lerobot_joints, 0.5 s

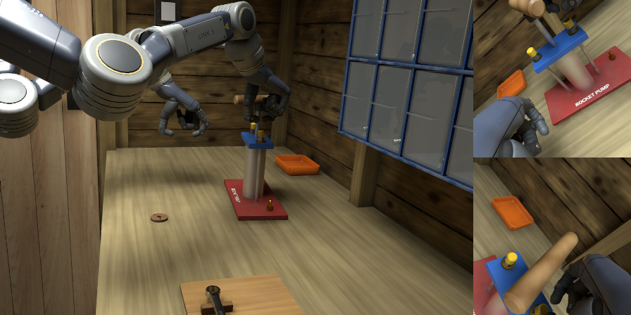R joints -2 68 -52 56 40 -70 17, 637 69 195, -4 2 -100, 88 47 -2, 4, tips 18 33 105, 18 58 107, 6 45 63, -10 43 56, -22 41 51. L joints -66 47 85 113 -31 -79 -32, 473 182 135, -3 0 -100, -100 -9 3, 27, tips 16 -18 106, 16 -75 107, 6 -43 74, -10 -40 66, -22 -39 59. Torso joints 621. Base. Camera 428 -817 377, 17 95 -27, 99 -16 5
{"right_j1.pos": -2.3, "right_j2.pos": 67.5, "right_j3.pos": -51.6, "right_j4.pos": 55.8, "right_j5.pos": 40.1, "right_j6.pos": -70.0, "right_j7.pos": 17.5, "right_grip.pos": 4, "right_thumb_x.pos": 17.8, "right_thumb_y.pos": 32.7, "right_thumb_z.pos": 105.3, "right_index_x.pos": 18.5, "right_index_y.pos": 58.3, "right_index_z.pos": 106.6, "right_middle_x.pos": 6.3, "right_middle_y.pos": 44.7, "right_middle_z.pos": 62.7, "right_ring_x.pos": -9.8, "right_ring_y.pos": 43.1, "right_ring_z.pos": 56.4, "right_little_x.pos": -21.8, "right_little_y.pos": 41.4, "right_little_z.pos": 51.3, "left_j1.pos": -66.3, "left_j2.pos": 46.8, "left_j3.pos": 84.9, "left_j4.pos": 113.5, "left_j5.pos": -31.4, "left_j6.pos": -78.8, "left_j7.pos": -31.7, "left_grip.pos": 28, "left_thumb_x.pos": 16.3, "left_thumb_y.pos": -17.7, "left_thumb_z.pos": 106.4, "left_index_x.pos": 16.3, "left_index_y.pos": -75.5, "left_index_z.pos": 107.2, "left_middle_x.pos": 6.0, "left_middle_y.pos": -43.4, "left_middle_z.pos": 74.1, "left_ring_x.pos": -9.7, "left_ring_y.pos": -40.4, "left_ring_z.pos": 65.9, "left_little_x.pos": -21.6, "left_little_y.pos": -38.7, "left_little_z.pos": 59.5, "t1.pos": 620.9, "forward.pos": 0.0, "left.pos": 0.0, "turn_left.pos": 0.0}

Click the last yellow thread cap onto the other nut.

{"right_j1.pos": -0.3, "right_j2.pos": 72.0, "right_j3.pos": -50.8, "right_j4.pos": 70.0, "right_j5.pos": 39.3, "right_j6.pos": -84.1, "right_j7.pos": 27.7, "right_grip.pos": 36, "right_thumb_x.pos": 14.9, "right_thumb_y.pos": 12.0, "right_thumb_z.pos": 111.7, "right_index_x.pos": 14.8, "right_index_y.pos": 81.1, "right_index_z.pos": 112.1, "right_middle_x.pos": 6.3, "right_middle_y.pos": 43.6, "right_middle_z.pos": 73.0, "right_ring_x.pos": -9.8, "right_ring_y.pos": 42.3, "right_ring_z.pos": 62.2, "right_little_x.pos": -20.9, "right_little_y.pos": 39.5, "right_little_z.pos": 58.6, "left_j1.pos": -66.4, "left_j2.pos": 46.6, "left_j3.pos": 85.2, "left_j4.pos": 113.4, "left_j5.pos": -31.1, "left_j6.pos": -78.6, "left_j7.pos": -31.7, "left_grip.pos": 28, "left_thumb_x.pos": 16.3, "left_thumb_y.pos": -18.0, "left_thumb_z.pos": 106.3, "left_index_x.pos": 16.4, "left_index_y.pos": -75.6, "left_index_z.pos": 107.1, "left_middle_x.pos": 5.8, "left_middle_y.pos": -43.6, "left_middle_z.pos": 73.9, "left_ring_x.pos": -9.7, "left_ring_y.pos": -40.4, "left_ring_z.pos": 65.8, "left_little_x.pos": -21.3, "left_little_y.pos": -38.8, "left_little_z.pos": 59.0, "t1.pos": 622.3, "forward.pos": -0.3, "left.pos": -0.1, "turn_left.pos": 0.0}
